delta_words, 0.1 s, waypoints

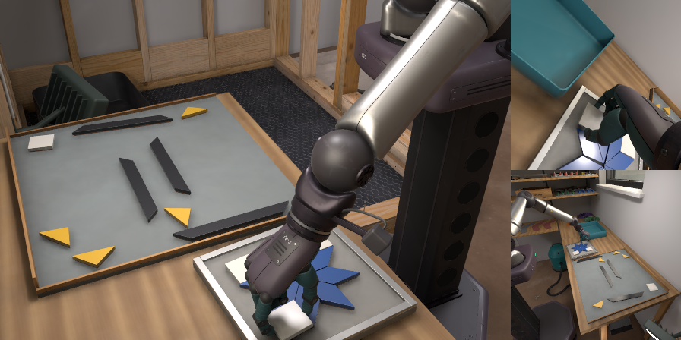R 41 608 531, 13 99 7, -86 14 -49, 30, tips 15 15 125, 15 75 125, 7 44 68, -10 41 60, -22 40 54. Base. Camera 650, 0 57 83, 100 0 0

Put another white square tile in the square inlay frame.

R down 2 away 2 tipaway 0 close 14t499505499i501496499m500500499r500500500l500500500 B500501500
